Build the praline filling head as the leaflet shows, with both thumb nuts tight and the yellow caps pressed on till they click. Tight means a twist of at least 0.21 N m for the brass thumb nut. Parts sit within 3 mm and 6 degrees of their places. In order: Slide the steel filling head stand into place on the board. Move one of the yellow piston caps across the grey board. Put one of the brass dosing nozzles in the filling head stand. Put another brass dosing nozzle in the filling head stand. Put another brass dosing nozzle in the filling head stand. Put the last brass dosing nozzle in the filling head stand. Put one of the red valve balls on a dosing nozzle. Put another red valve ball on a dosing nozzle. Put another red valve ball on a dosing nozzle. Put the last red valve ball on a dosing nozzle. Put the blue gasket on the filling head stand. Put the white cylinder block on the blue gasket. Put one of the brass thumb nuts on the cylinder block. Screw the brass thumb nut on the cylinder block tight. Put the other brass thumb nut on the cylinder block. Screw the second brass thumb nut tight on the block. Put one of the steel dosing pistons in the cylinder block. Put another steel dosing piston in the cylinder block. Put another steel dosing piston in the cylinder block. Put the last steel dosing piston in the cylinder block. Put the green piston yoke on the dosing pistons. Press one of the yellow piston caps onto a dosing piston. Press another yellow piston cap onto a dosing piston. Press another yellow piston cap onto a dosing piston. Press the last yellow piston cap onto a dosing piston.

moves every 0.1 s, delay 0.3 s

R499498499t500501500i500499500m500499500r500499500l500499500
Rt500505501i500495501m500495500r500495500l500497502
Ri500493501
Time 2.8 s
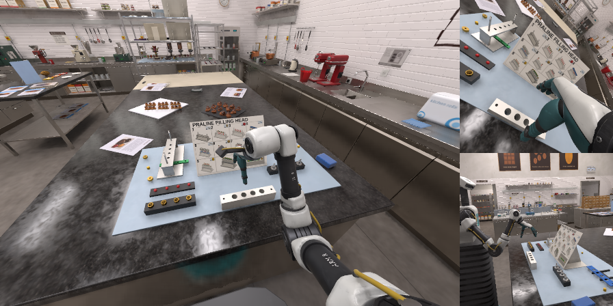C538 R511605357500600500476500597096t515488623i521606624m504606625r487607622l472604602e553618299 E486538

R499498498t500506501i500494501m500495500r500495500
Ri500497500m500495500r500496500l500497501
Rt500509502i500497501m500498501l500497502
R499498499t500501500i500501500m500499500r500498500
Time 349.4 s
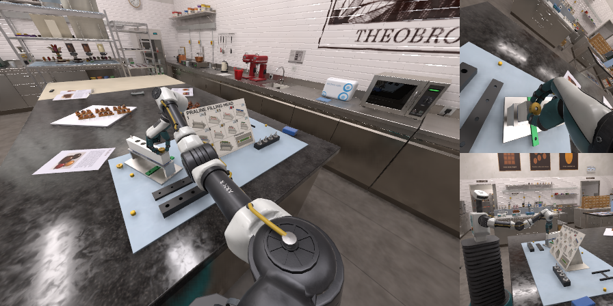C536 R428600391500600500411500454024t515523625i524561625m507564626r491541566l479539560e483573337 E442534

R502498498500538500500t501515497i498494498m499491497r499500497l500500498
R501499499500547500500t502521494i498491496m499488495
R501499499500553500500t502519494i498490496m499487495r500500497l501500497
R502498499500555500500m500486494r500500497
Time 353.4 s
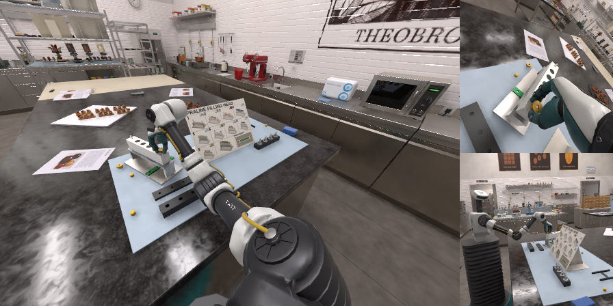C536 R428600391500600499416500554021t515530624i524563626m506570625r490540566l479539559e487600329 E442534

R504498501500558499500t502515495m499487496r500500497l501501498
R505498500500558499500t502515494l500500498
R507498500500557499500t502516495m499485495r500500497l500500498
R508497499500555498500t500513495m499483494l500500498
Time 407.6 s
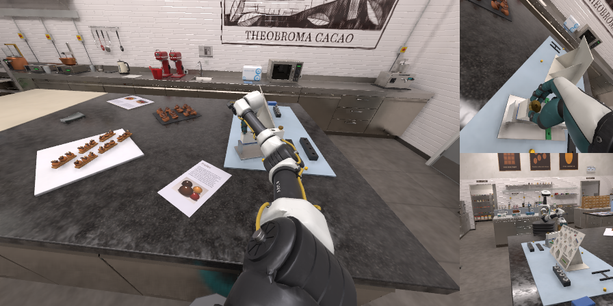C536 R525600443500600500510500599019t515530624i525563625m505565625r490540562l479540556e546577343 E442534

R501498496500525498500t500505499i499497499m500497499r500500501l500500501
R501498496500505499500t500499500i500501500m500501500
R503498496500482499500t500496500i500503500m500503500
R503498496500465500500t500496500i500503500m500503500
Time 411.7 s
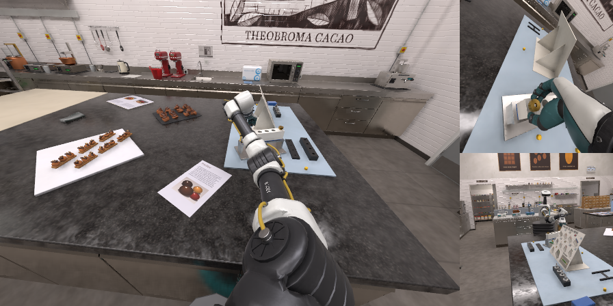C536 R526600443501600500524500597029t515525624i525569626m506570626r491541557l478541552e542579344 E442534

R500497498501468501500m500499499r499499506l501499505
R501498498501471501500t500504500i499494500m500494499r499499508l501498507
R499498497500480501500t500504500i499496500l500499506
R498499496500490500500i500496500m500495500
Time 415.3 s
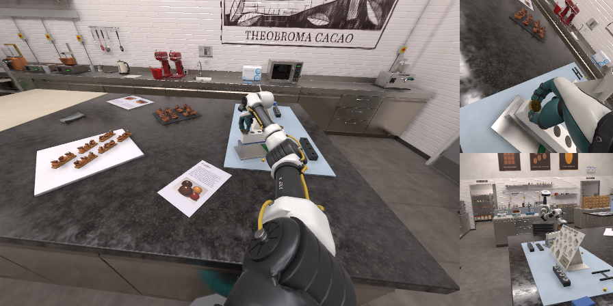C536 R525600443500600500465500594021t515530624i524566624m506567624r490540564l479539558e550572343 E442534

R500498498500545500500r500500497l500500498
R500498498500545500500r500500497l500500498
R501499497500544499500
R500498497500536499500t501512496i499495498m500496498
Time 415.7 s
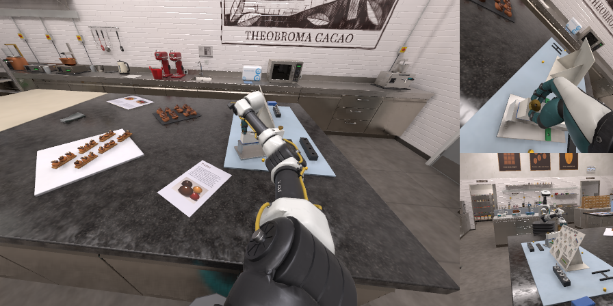C536 R525600443499600500507500600020t515531624i524566625m506566624r490540561l479540555e545577344 E442534

R500498496t500502500i500499500m500499500r500500501l500500501
R501498496500499499500t500499500i500502500m500502500
R503498497500477499500t501497500i500503500m500503500
R502499497500462500500
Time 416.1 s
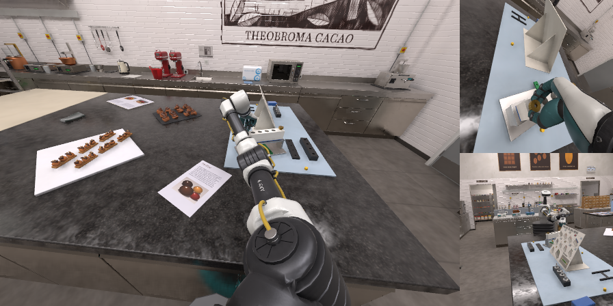C536 R526600443499600501564500577021t515530624i523565625m506566624r490540558l479540553e520578347 E442534

R501498497500454500500m500501500
R500497496500452500500m500499500
R499496497500454500500t499499500r500500501
R498496497500460501500t499498500r500500502l500500502
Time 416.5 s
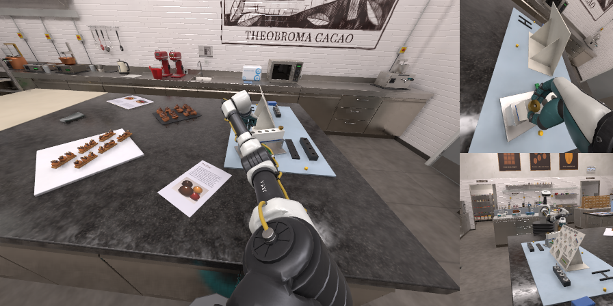C536 R526600443500600501535499594027t516527624i523568625m506569625r491540559l479540554e538580345 E442534

R498497498500466501500
R499498498500470501500t500499500r500500502
R499499497500473501500t500504500i500496500m501501500r499500505l500500504
R498499496500482501500
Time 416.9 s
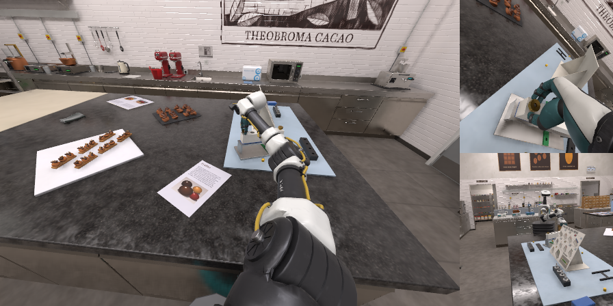C536 R525600443501600500477500597028t515526624i524569625m506568625r491540561l479539555e549572343 E442534

R499499496500492500500t500504500i500496500
R500499496500499500500t500499500i500495500
R501498497501506500500t500499500i500499500
R501498497501517500500t501508498i500497499m499497499r500501499l501500499
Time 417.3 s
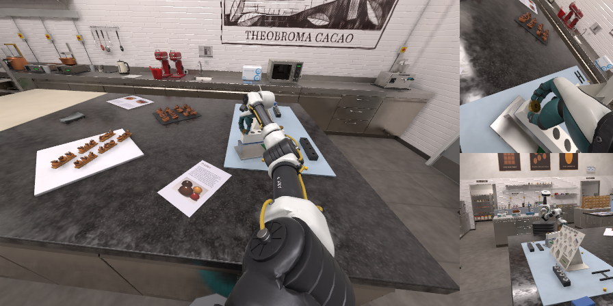C536 R525600443500600500449500586025t515528624i524566625m507569625r490540566l478539559e543572345 E442534

R501498496500526500500t501512497i499496498m499496499r501500497l501500497
R500498496500530500500t501509498
R500498497500533500500t501508498i499494498r500500497l501500497
R500499498500539500500t501510498i499493498m500496499r500500497
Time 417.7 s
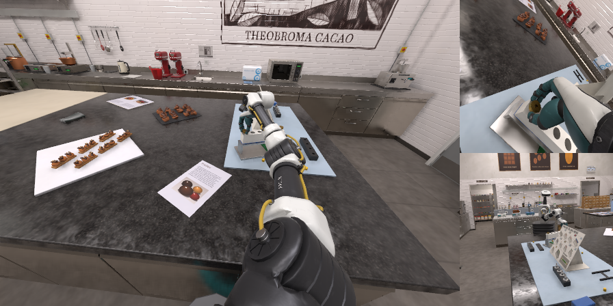C536 R525600443500600500461500592022t515529624i524564625m506567624r490540565l479539559e550572343 E442534

R501498498500544500500t502513497i499492498m500495499r500500497l500500498
R501498497500545500500i498492498r500500497l500500498
R501498497500544500500t502516495i498491497m500495498r500500497l500500498
R501498497500541499500t502518494i498490497m500494498l500501498
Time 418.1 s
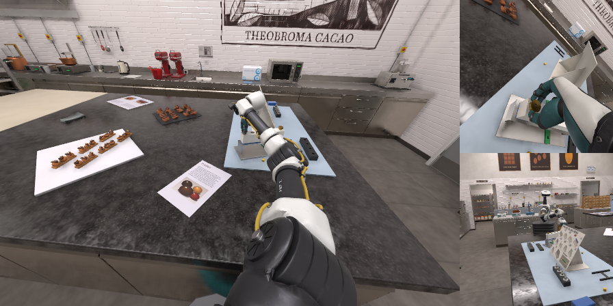C536 R525600443500600500509500600021t515530624i524564625m506566624r490540561l479540555e541579344 E442534

R500498496500528499500t501513496i498492498m500497499r500501498l500501498
Rt501515496i498491498m500496499
R502498496500502499500t502516495i498489497m500493498l500501499
Rt502513496i498490497m500494498r499501499l500501499
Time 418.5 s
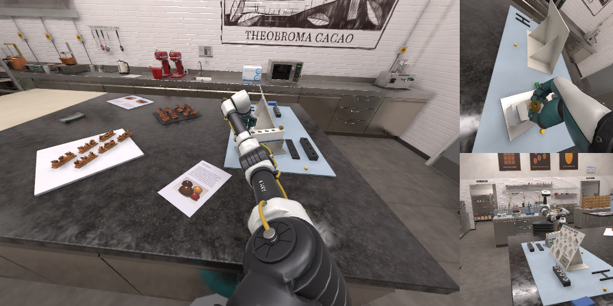C536 R526600443498600500559501581020t515530624i524564625m506566624r491540558l479540553e523579346 E442534

Rt502516495i498489497m500493498
Rt501509498i499494499m500496499
R501498496500498500500t500501500i500499500m500499500r501499501l500499500
R502498497500489500500t500498500i500502500m500502500
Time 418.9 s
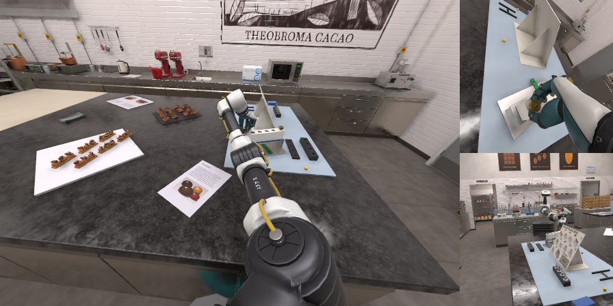C536 R525600443500600500567500575020t515531624i524565625m506566624r490541557l478541551e518577347 E442534

R503499497500474500500t500496500i500503500m500503500
R502499497500461500500
R502498498500454500500
R500497498500451500500t500498500i500501500m500499500r500500502l501500501
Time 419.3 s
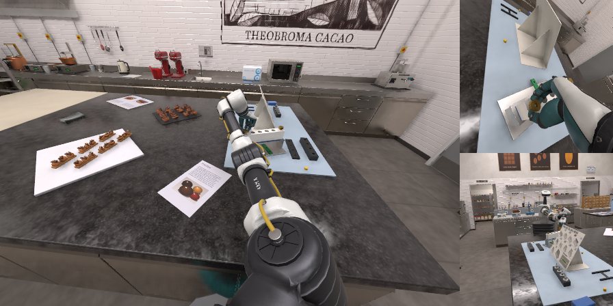C536 R526600443500600500559500581024t515529624i524567626m506568625r491540557l478541551e525580346 E442534

R499496497501454501500
R498496497501460501500l500499503
R499496497501466501500t500499500r499500502
R499497498500469501500m500501500l500499505
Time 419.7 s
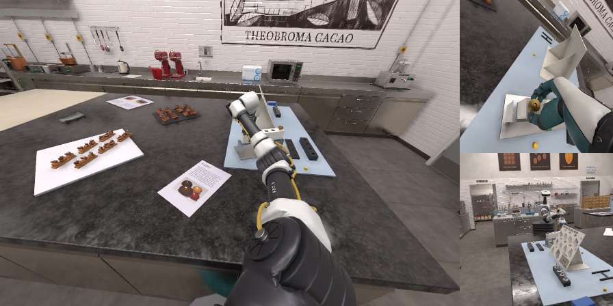C536 R526601443501600499502501600028t515526624i524569626m506569625r491540559l479541552e547575343 E442534

R500497498500475500500t500504500i499493499m500496500r499500506l501499506
R497499497500483501500
R499499496501493500500t500504500i500493499m500496500
R500499496501500500500t500502500i500499500m501500500
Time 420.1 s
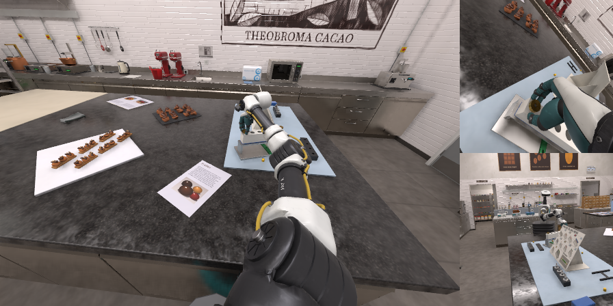C536 R526600443500600500457500590029t515525624i524569626m506569625r490540561l478539556e545572345 E442534

R502498496500507499500t501510497i499497499m500496498r500500499l500501498
R501498496500518500500t501515495i499494498m500493497r500500497l501500497
R501498497500526500500t501514496l501500497
R501498497501530500500t501515496i499492498m500491497r500500497l501500497
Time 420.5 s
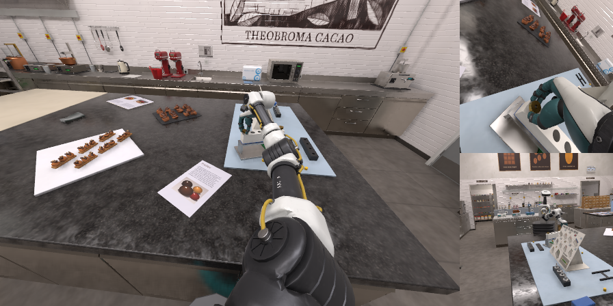C536 R525600443500600500449500586023t515527624i524564625m506566625r490540566l479539560e545572345 E442534

R501498497500534500500t502515496i498491498r500500497
R501498497500539500500t502516496l500500498
R501499497500544501500t501516495i498490497m499490497r500500497l500500498
R501499497500545500500t501517495l500500498
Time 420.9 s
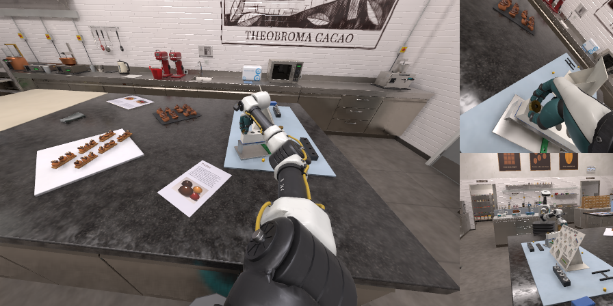C536 R525600443500600500477500597020t515530624i524564625m507566625r490540562l479539556e550573343 E442534

R501498496500544499500t501519493i498489496m499490496r500501497l500501498
R500498496499540499500t501515495i499492497m500493497r500501499
R500498496499525499500t500505499i499497499m500498499r500500501l500500501
R501498496500506499500t500499500i500501500m500501500
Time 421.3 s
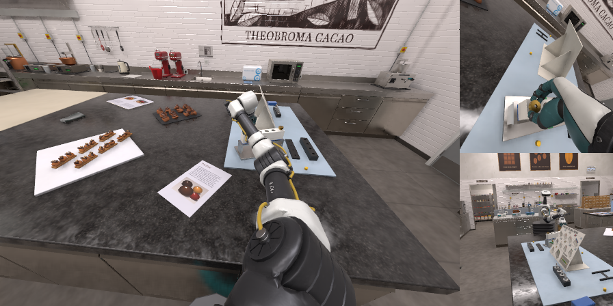C536 R526600443499600501541500591020t516530624i524564625m506565625r490540559l479539553e529581346 E442534

R503498496501482499500t501496500i499503500m500503500
R503498496500465499500t501496500i500503500m500503500
R502498497500455500500t500497500i500502500
R500498497500452500500i500501500m500501500
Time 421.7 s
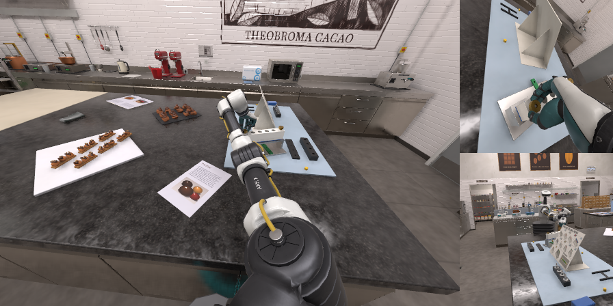C536 R526600443499600500563500578023t515528624i524565625m506567625r490540559l478540554e523579346 E442534

R499497497500452500500m500499500
R498497497500458501500m500499500
R499497498500464502500
R500497498501468501500
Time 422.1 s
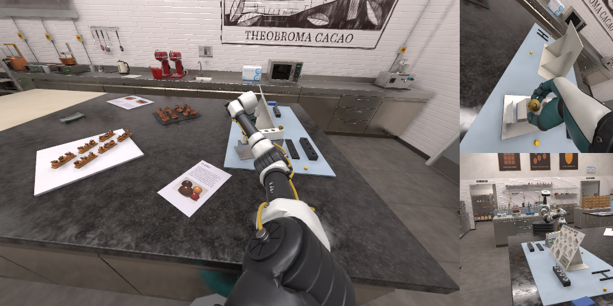C536 R526600443501600500509500600029t516525624i524569626m506570625r490540559l478540554e546577343 E442534

R500497498501471501500t499503500i500495500m500495500r500500507l501499506
R499498497501479500500i500494500
R498499497500489500500t499503501i500494500m500495500l500500504
R499499496500498500500t500500501i499500500m500501500
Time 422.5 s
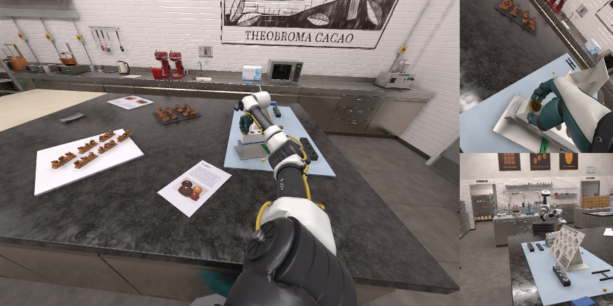C536 R526600443500600500461500592029t516525624i524568626m506569625r490540560l478539554e547572344 E442534

R500499496500504500500t501506499i499496499m500497499r500500499
R502498496500514500500t502515495i499492497m500493497r500500497l501500498
R502498496500523500500t502521493i498489496m500489496
R501498496501529500500t501513496i499492498m500492497r500500497l501500497
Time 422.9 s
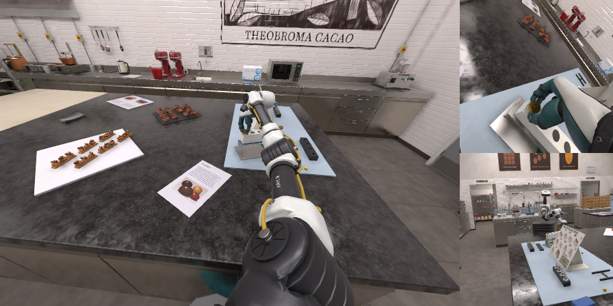C536 R525600443500600500448500586024t515526625i524564626m506566626r490540566l479539560e543572345 E442534

R501497497501532500500t501513496i498492498m500491497r500500497
R501498497500537500500t501515495i498491497m499490496r500500497l501500497
R501498497500542501500t501518494i498489496m499489495r500500497
R501498497500545500500t500511497i499493498m500492497r500500497l500500498
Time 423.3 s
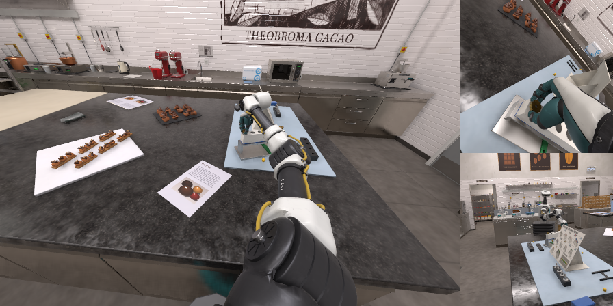C536 R525600443500600500478500598020t516530624i524563625m506566625r490540563l479539557e550573343 E442534

R502498496500545500500r500501497l500500498
R502497496499544499500m500494498r500500498
R501497495499532499500t500505499i499497499m499497499r499500500
R500497495500514498500t499500500i500500499m499500500r500500502l500500501
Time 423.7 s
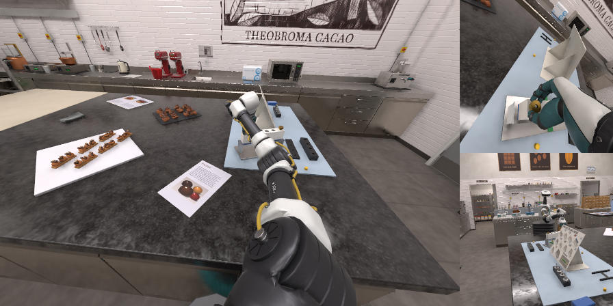C536 R525600443499600500535500594020t516529624i524563625m506565625r491540559l479539554e532581345 E442534

R503498496501491499500t500497500i500501499m500501499
R504498496500471499500t500496500i500502500m500502499r500500501
R503498496500458499500
R501498497500453500500m500501500
